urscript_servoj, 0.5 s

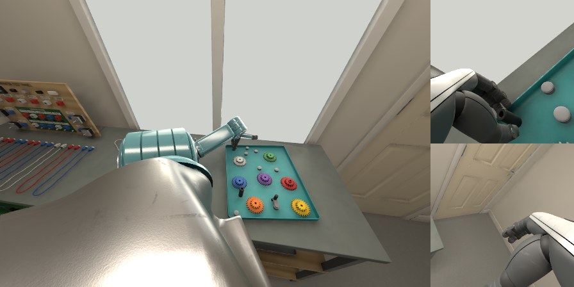R joints 120 26 -61 98 80 -114 66, 459 -111 506, 0 0 -100, 100 0 0, 96, tips 15 -12 123, 21 106 124, 4 106 125. L joints 0 40 22 100 10 -84 56, 383 602 40, 0 0 -100, -35 -94 0, 27, tips 15 -26 125, 24 -68 125, 6 -68 125. Torso joints 313. Base. Head 71 42. Camera 93 79 576, 24 71 -66, 95 -32 0
servoj([2.1012, 0.4538, -1.0683, 1.7021, 1.3972, -1.9855, 1.1579]) # right
rq_move(0) # right
set_thumb([0.015, -0.012, 0.123]) # right
set_index([0.021, 0.106, 0.124]) # right
set_middle([0.004, 0.106, 0.125]) # right
servoj([0.0066, 0.6918, 0.3790, 1.7368, 0.1680, -1.4693, 0.9858]) # left
rq_move(182) # left
set_thumb([0.015, -0.026, 0.125]) # left
set_index([0.024, -0.068, 0.125]) # left
set_middle([0.006, -0.068, 0.125]) # left
set_torso([0.313])
set_base([0.000, 0.000, 0.0000])
set_head([1.2431, 0.7267])

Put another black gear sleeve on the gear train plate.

rq_move(255) # left
set_thumb([0.015, -0.034, 0.125]) # left
set_index([0.024, -0.057, 0.125]) # left
set_middle([0.007, -0.057, 0.125]) # left
set_base([0.000, 0.000, -0.0001])
